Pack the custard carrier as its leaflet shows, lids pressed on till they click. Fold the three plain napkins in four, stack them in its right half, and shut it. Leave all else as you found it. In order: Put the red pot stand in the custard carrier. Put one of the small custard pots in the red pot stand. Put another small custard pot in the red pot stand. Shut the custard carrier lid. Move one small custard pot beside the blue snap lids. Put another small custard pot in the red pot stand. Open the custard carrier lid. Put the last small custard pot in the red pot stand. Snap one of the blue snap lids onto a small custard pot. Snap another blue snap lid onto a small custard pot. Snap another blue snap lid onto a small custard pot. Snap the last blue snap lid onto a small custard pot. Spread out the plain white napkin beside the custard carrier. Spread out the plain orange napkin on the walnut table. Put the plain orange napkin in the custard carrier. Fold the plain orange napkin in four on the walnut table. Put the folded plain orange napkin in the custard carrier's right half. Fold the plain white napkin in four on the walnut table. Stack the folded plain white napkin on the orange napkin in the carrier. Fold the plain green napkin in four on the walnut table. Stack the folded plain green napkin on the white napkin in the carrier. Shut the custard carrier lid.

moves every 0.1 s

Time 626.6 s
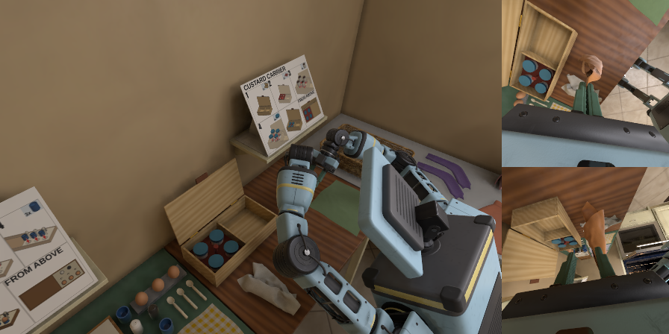C540 R561716484450565443575500434036e659711510 L538703447495600506590507456002e532673371

R504504497491500508500 L497491501492507506500
R504504497491500508500 L498492501492507506500
R503505497491499508500 L499492500492507505500
R502505497491499509500 L499492500493506504500
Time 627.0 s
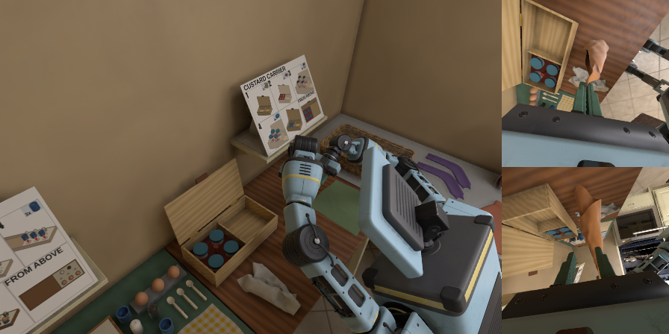C540 R562718482443550435575501434036e665719511 L537699448488599494584507446002e538670377

R502504496490500509500 L498492501493505503500e516493512
R501504496490500508500 L499493501493505503500e518491512
R501504496490500508500 L500493501493505503500e519492511
R501504496490500509500e510517498 L500493501493505502500e521490511
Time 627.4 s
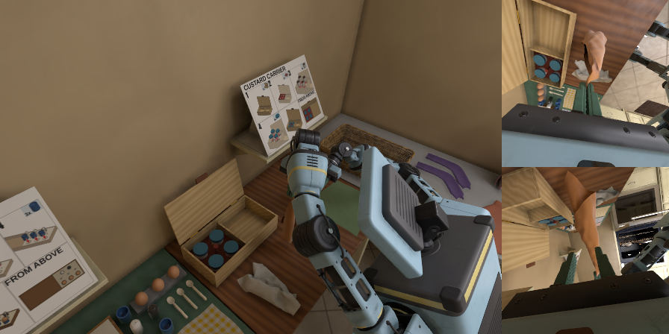C540 R563720481437531429575500434036e670728511 L537696448483597484579504439002e546667383

R501504496491500509500 L499493501493505502500e523489510
R501503497492500508500 L499493501494504502500e523490509
R501503497493499506500 L499494500496503502500e518492508
R501502498495499504500 L499496500497502501500e513496505
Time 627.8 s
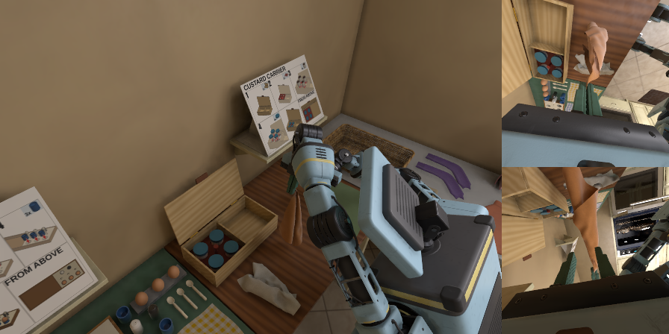C540 R563721480435516426575501434036e673735510 L537693448479595478576501435002e555663387

R500501499497500502500 L500498500498502500500e508498504
R500500499
hold
hold
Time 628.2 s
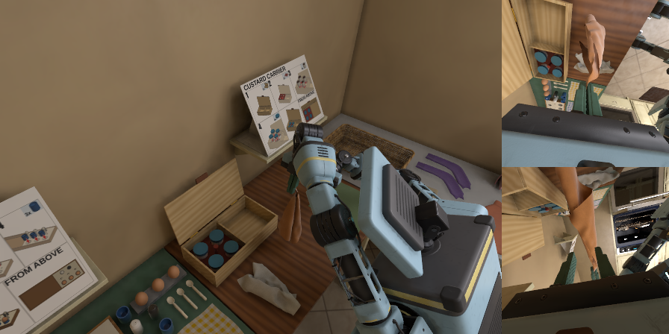C540 R563721479435514426575500434036e673736509 L537692448479595477575500434002e557662388

L499500500
hold
hold
hold
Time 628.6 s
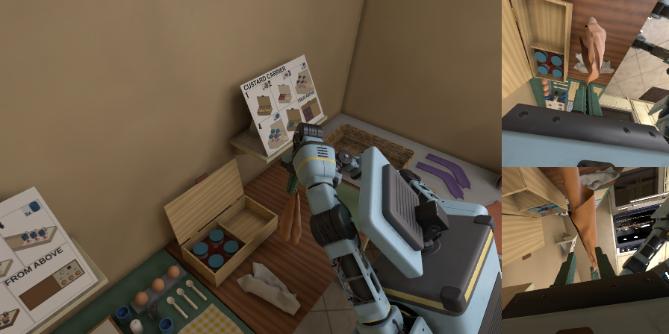C540 R563721479435514426575500434036e673736509 L536692448479595477575500434002e557663388

hold
hold
hold
hold
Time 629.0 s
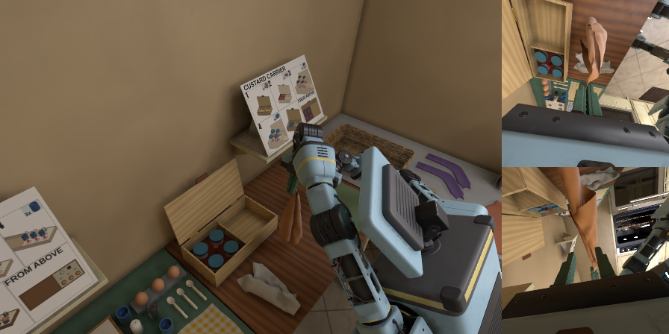C540 R563721479435514426575500434036e673736509 L536692448479595477575500434002e557663388

hold
hold
hold
hold
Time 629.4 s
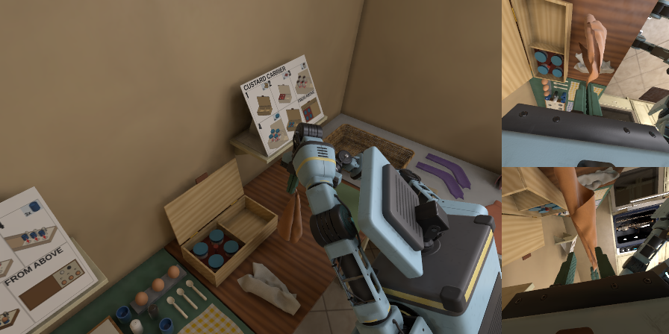C540 R563721479435514426575500434036e673736509 L536692448479595477575500434002e557663388

hold
hold
hold
hold
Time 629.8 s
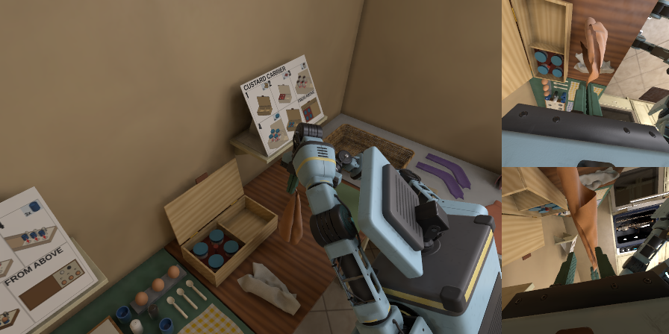C540 R563721479435514426575500434036e673736509 L536692448479595477575500434002e557663388

hold
hold
hold
hold
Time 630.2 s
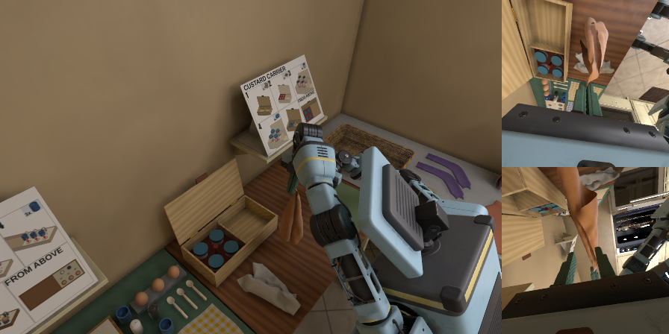C540 R563721479435514426575500434036e673736509 L536692448479595477575500434002e557663388

hold
hold
hold
hold
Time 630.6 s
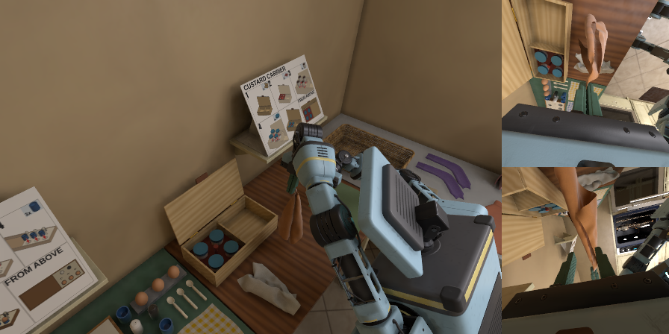C540 R563721479435514426575500434036e673736509 L536692448479595477575500434002e557663388

hold
hold
hold
hold
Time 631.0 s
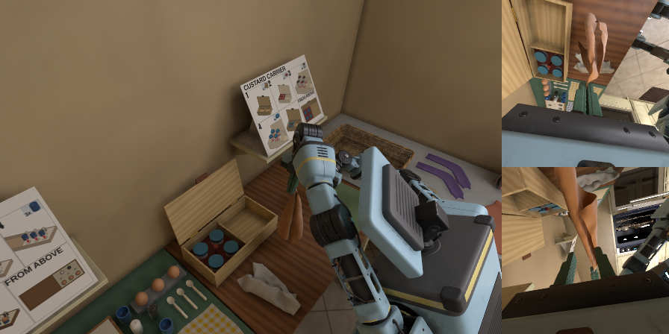C540 R563721479435514426575500434036e673736509 L536692448479595477575500434002e557663388

hold
hold
hold
hold
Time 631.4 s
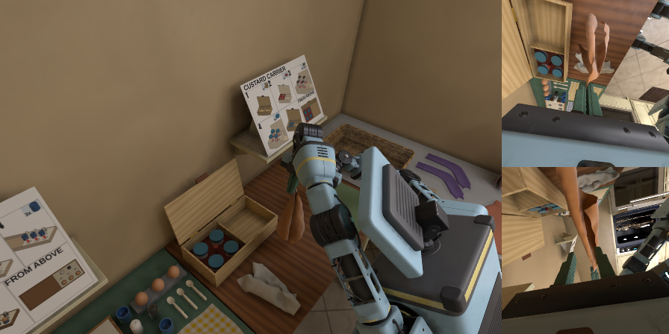C540 R563721479435514426575500434036e673736509 L536692448479595477575500434002e557663388

hold
hold
hold
hold
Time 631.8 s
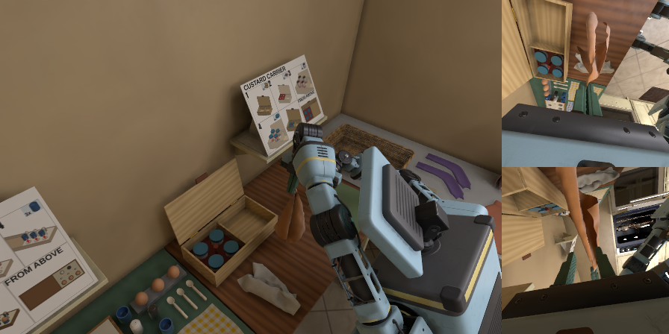C540 R563721479435514426575500434036e673736509 L536692448479595477575500434002e557663388

hold
hold
hold
hold
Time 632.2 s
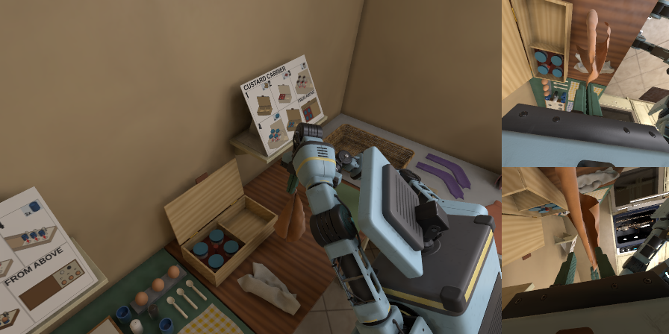C540 R563721479435514426575500434036e673736509 L536692448479595477575500434002e557663388

hold
hold
hold
hold
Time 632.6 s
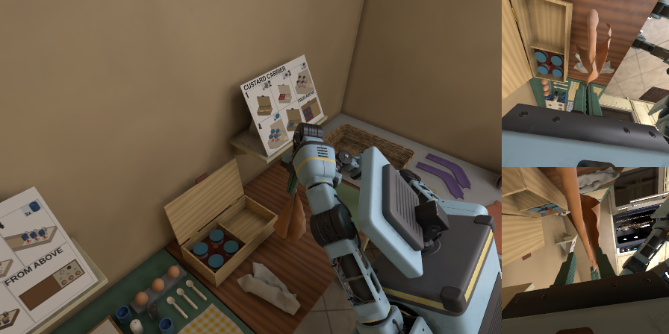C540 R563721479435514426575500434036e673736509 L536692448479595477575500434002e557663388

hold
hold
hold
hold
hold
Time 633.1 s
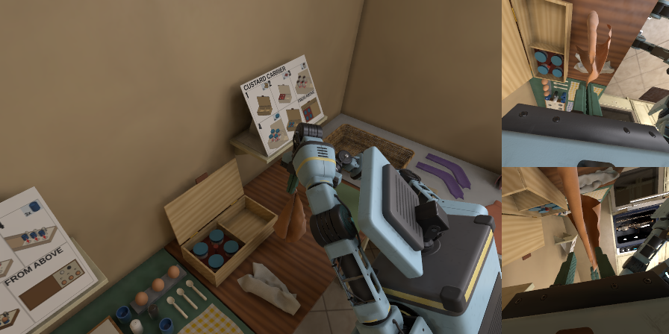C540 R563721479435514426575500434036e673736509 L536692448479595477575500434002e557663388

R500501499
R499502498501499500500
R498504496501497500500
R498505494501496499500
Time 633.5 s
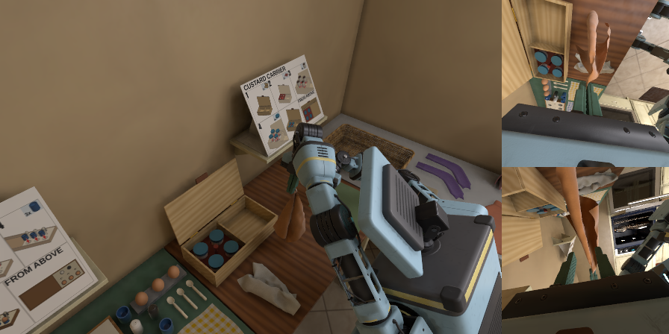C540 R563723478437515424577501436036e672736509 L536692448479595477575500434002e557663388

R498508492501495499500
R497509490501494499500
R496511488501493499500
R496512487502492499500
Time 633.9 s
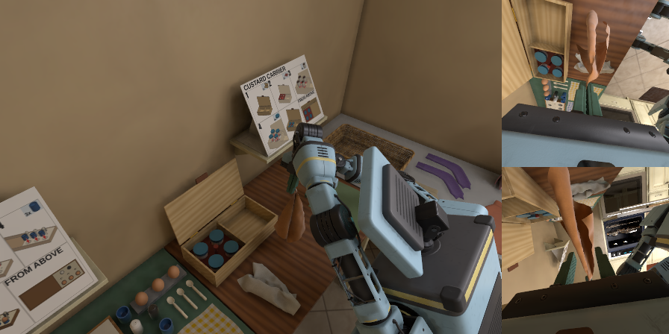C540 R562727473445517418583501444036e667738508 L536692448479595477575500434002e557663388

R496513487502491498500
R496512486502491498500
R496513487502492499500
R496513487502492499500
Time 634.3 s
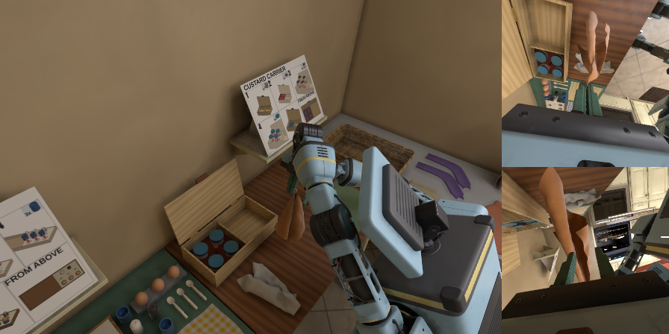C540 R560732468455521413589500454036e660739507 L536692448479595477575500434002e557663388

R497511488502492499500
R497509490502493499500
R498508492502495499500
R498507494501496499500
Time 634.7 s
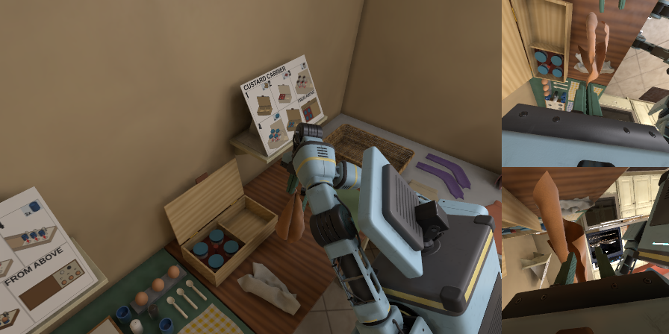C540 R559737463466524409593500465036e654740505 L536692448479595477575500434002e557663388

R499504496500497500500
R499502497500498500500
hold
hold
hold
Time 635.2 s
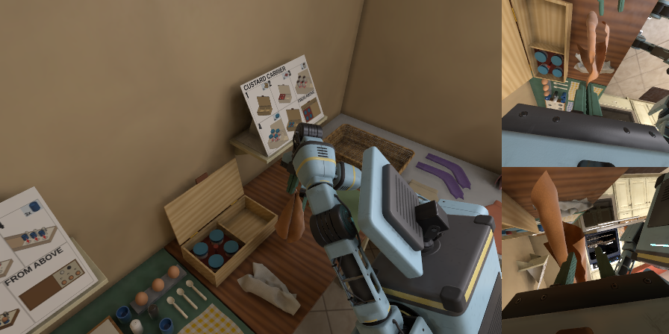C540 R558737462468524408594500467036e652740504 L536692448479595477575500434002e557663388

R500500500
hold
hold
hold
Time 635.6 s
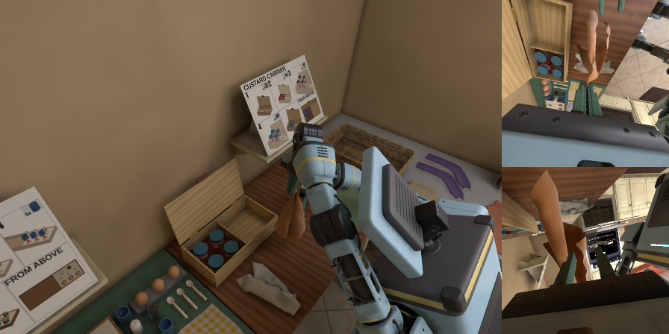C540 R558737462468524408594500467036e652740504 L536692448479595477575500434002e557663388

hold
hold
hold
hold
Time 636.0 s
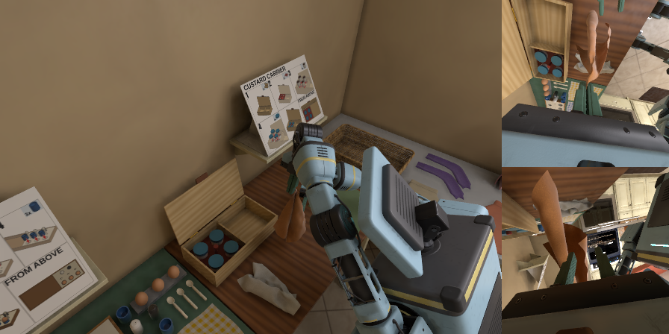C540 R558737462468524408594500467036e652740504 L536692448479595477575500434002e557663388

hold
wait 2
R500501499500500500497
R499502497
R498502494
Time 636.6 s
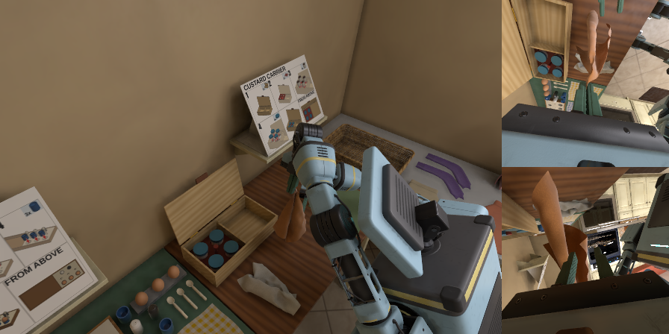C540 R558738461468524408594500467033e652740504 L536692448479595477575500434002e557663388

R497503491
R496504489
R495505488
R495505487500500500497
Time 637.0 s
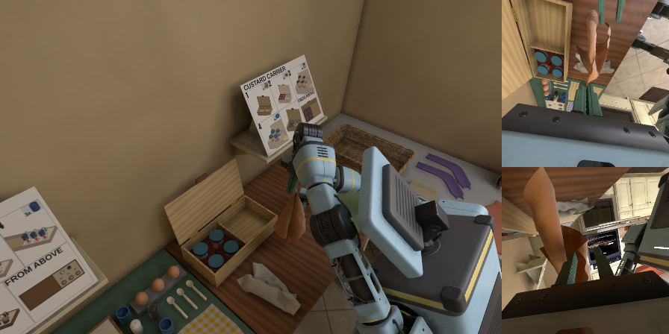C540 R556740456468524408594500467033e650742503 L536692448479595477575500434002e557663388

R496505487
R496504489
R497504491
R498503494
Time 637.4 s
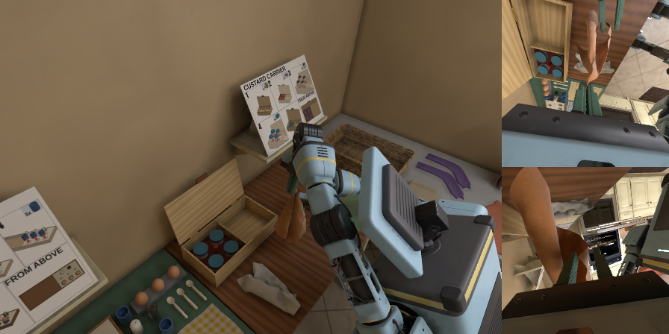C540 R555742451468524408594500467030e649743502 L536692448479595477575500434002e557663388

R498501496
R499500498
hold
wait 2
R501500502500500500494
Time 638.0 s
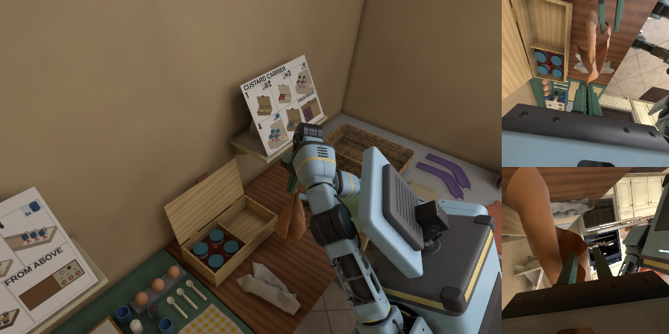C540 R554742451468524408594500467030e648744502 L536692448479595477575500434002e557663388

R502499504500500500487
R503499505
R502499504
R501499502
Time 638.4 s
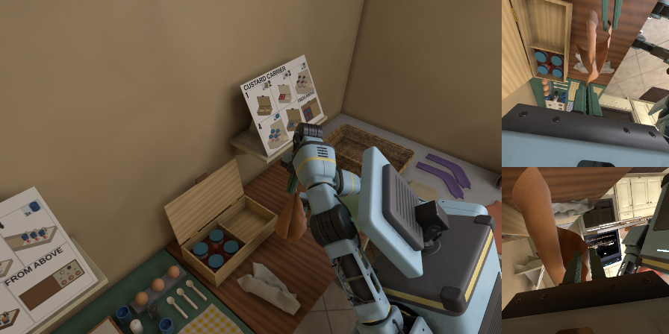C540 R555741453468524408594500467017e649743502 L536692448479595477575500434002e557663388

R500499501
hold
R500500500500500500495
hold
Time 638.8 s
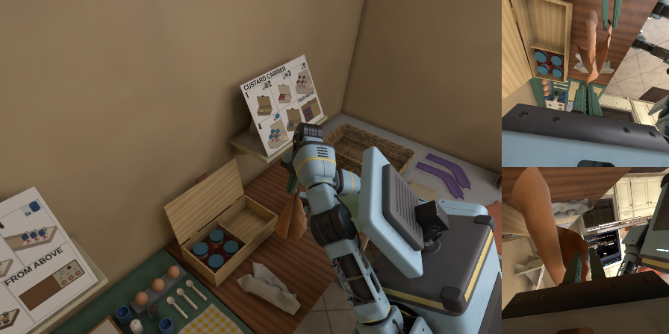C540 R555741453468524408594500467012e649743502 L536692448479595477575500434002e557663388

R500500500500500500494
R500500500500500500494
hold
R500500500500500500495
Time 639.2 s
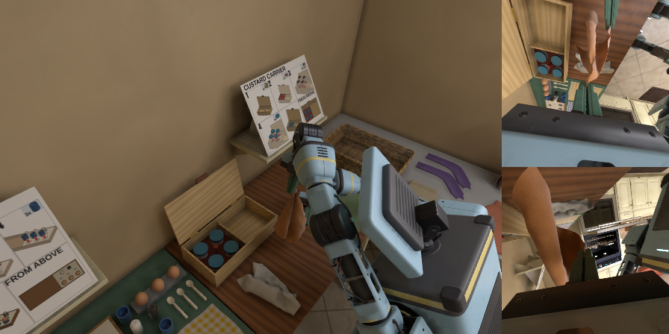C540 R555741453468524408594500467002e649743502 L536692448479595477575500434002e557663388

hold
hold
hold
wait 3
R501499500501500499500
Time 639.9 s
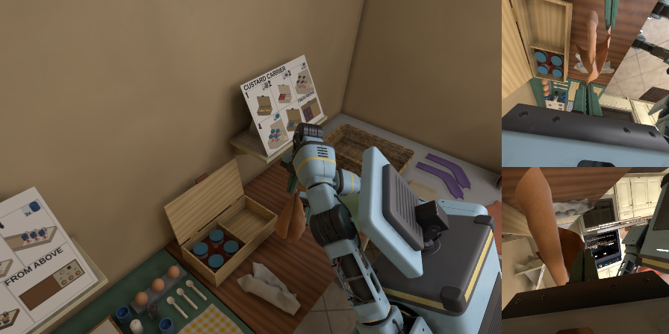C540 R555741453468524408594500467002e649743502 L536692448479595477575500434002e557663388

R503498501502501499500 L501500499
R505497503503501499500 L501500497
R507495505504502498500 L502500496
R509492506505502496500e510484509 L502500495
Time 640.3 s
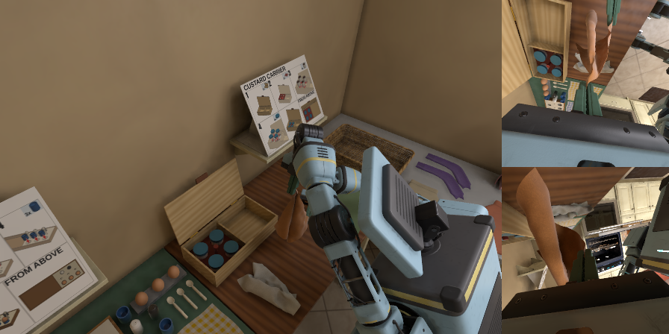C540 R558739454466530411594499465002e652741504 L537692447479595477575500434002e556662386

R511490507507502496500 L503500494
R512490507508503496500 L503500493
R512490507507503495500 L503499492
R512490507507503495500 L503500493499500500500
